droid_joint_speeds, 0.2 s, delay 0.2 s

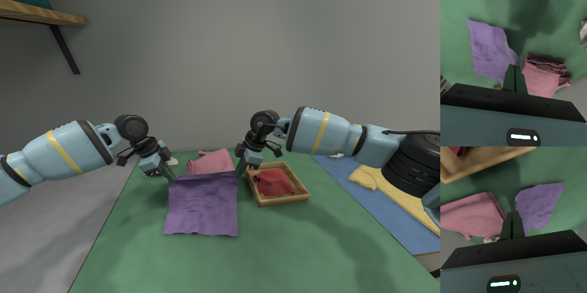R joints 125 30 -95 80 -73 73 138, 598 -111 122, -1 33 -94, -100 2 2, 2. L joints 118 32 -84 80 100 -80 -44, 600 124 125, -1 -34 -94, 100 -1 -1, 2. Torso joints 344. Base. Head -6 34. Camera 223 -9 503, 82 -8 -57, -10 -99 0

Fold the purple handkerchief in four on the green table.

[0.09, 0.22, -0.10, 0.62, -0.47, -0.33, 0.45, 1.00, 0.04, 0.25, -0.10, 0.53, -0.29, 0.32, 0.16, 0.99, -0.001, 0.000, 0.000, 0.00, 0.00, 0.00]
